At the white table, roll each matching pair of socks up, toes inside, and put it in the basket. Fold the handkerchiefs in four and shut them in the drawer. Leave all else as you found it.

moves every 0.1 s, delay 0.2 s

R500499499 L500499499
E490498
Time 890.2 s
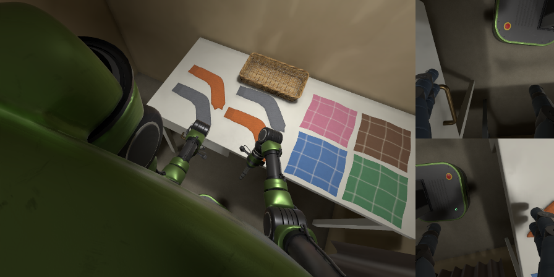C565 R555725317500600500562500579126t500425646i512574647m488574647e557644249 L483739334500600500438500421126t500575645i512426647m488426647e463651273 E538566

E466493
E433486
E401479
E378474
E370472
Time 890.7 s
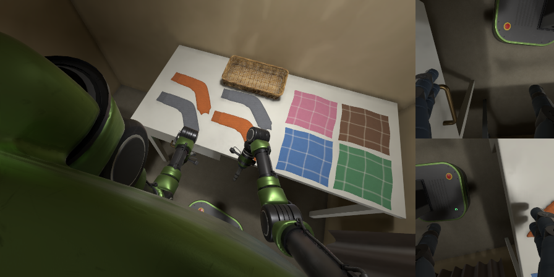C563 R541726324500600500547500588126t500425646i512574647m488574647e554645257 L467740328500600500453500412126t500575645i512426647m488426647e458652265 E528564

E378474
E401479
E436487
hold
hold
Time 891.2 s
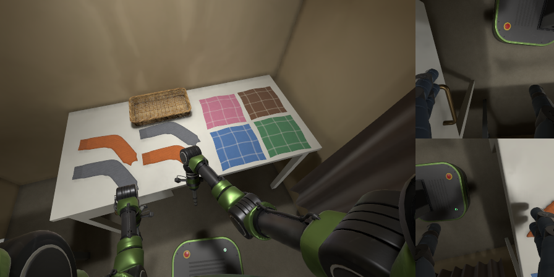C556 R482728328500600500486500599126t500425646i512574647m488574647e532647281 L419742287500600500514500401126t500575645i512426647m488426647e449654231 E492556

hold
hold
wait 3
R501499500501501500500 L501499500501499500500
R502499501501502500500 L500497500501498501500
R502498502502503499500t500501500 L500495500502496501500t500499500i500501500m500501500
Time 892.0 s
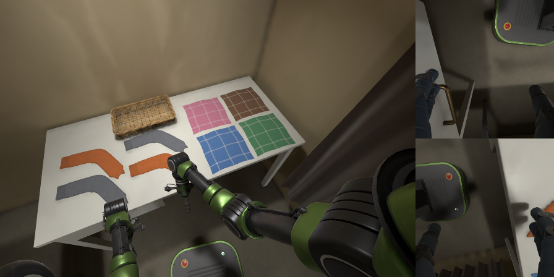C555 R475728326500600500479500598126t500425646i512574647m488574647e529647283 L416742280500600500521500402126t500575645i512426647m488426647e450654227 E488555

R504497503504506498500t500504501i500497501m500497501 L500491501504493502500t500495501i500504501m500504501
R505496505506509498500t500502500i500498500m500498500 L500488502505491503500t500498500i500502500m500502500
R506495507507512497500t500504501i500496501m500496501 L499483503507487504500t500495501i500504501m500504501
R507493509508515496500t500501499i500498499m500498499 L499480503508485504500t500499499i500501499m500501499
R507491510509517496500t500504501i500497501m500497501 L498478504509483504500t500496501i500503501m500503501
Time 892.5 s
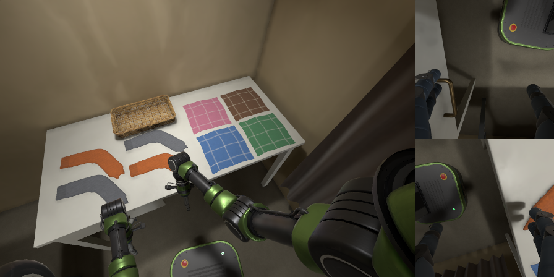C555 R476727327503600505488495599126t500428646i512571647m488571647e530648282 L415739281497600505530506405126t500572646i512429647m488429647e451654224 E488555

R508491510509518496500t500501499i500499499m500499499 L498477506509482504500t500500499i500501499m500501499
R509491510509518497500t500504501i500497501m500497501 L497477507508481504500t500496501i500503501m500503501
R509490509509519497500t500501499i500499499m500499499 L496477509507482503500t500499499i500501499m500501499
R509489508509520497500t500503501i500498501m500498501 L495479513507482502500t500495501i500503501m500503501
R508488506509520497500t500509502i500494502m500494502 L494482518506483502500t500500499i500501499m500501499
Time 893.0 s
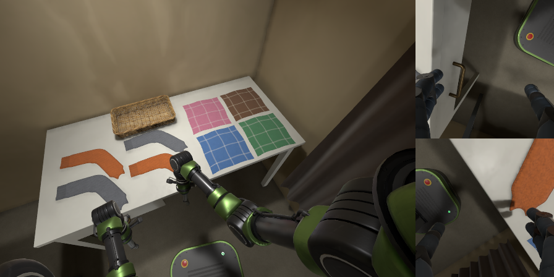C555 R480723333512598517514482597118t500432646i512568647m488568647e533649279 L414729285488598516554520418118t500568646i512432647m488432647e455653219 E488555

R508487506508520498500t500501500i500499500m500499500 L493485522505484502500t500496501i500503501m500503501
R508487504508520499500t500507501i500495501m500495501 L492487526504485501500t500500499i500501499m500501499
R508487503507521499500t500496499i500504499m500504499 L491488528504486500500t500497500i500502500m500502500
R508487502507521500500t500507501i500496501m500496501 L491489529503486500500t500491501i500506501m500506501
R508487501506521500500t500498498i500501498m500501498 L492490530502486499500t500499500i500501500m500501500
